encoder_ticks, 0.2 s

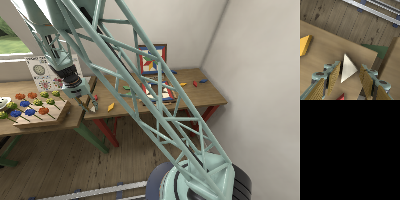R joints -46 42 98 0 40 32, 587 586 37, 0 0 -100, -26 97 0, 51. Torso joints 25. Base. Camera 58 199 652, 66 -9 -75, -13 -99 0
1519,2527,3159,2048,2505,2408,51,25,0,0,2048

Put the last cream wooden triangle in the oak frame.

1519,2527,3158,2048,2506,2408,11,25,0,0,2048
